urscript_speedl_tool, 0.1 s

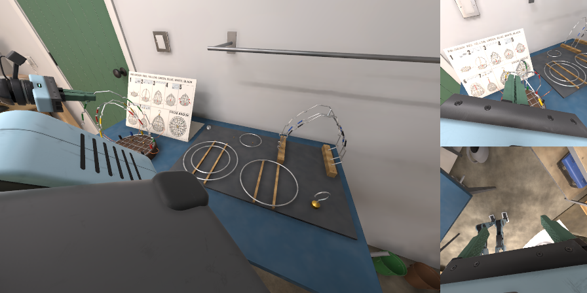R 411 191 -224, -1 100 0, 58 0 -82, 110. L -434 188 484, 64 35 68, 60 32 -73, 1. Base. Head 54 40. Camera 466, 0 64 77, 100 0 0

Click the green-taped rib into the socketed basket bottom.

speedl(in_tool([0.000, 0.000, 0.000, 0.00, 0.00, 0.00]), a=5) # right
rq_move(0) # right
speedl(in_tool([-0.022, 0.020, 0.024, -0.15, 0.18, -0.05]), a=5) # left
rq_move(255) # left
set_base([0.000, 0.000, 0.00])
set_head([0.00, 0.00])
